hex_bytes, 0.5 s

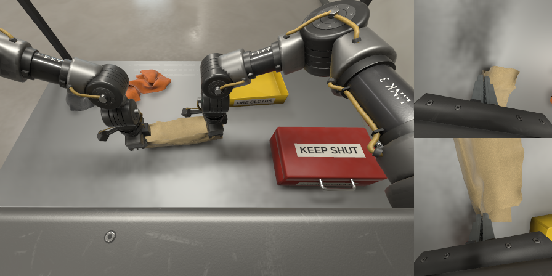R 18 606 361, -2 100 10, -18 -10 98, 3. L -229 606 317, -2 99 10, -17 -10 98, 3. Base. Head 0 61. Camera 676, 0 87 48, 100 0 0

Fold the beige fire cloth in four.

81A6C49507247F87FCFEF8146C3951736807800FFF800800800800800
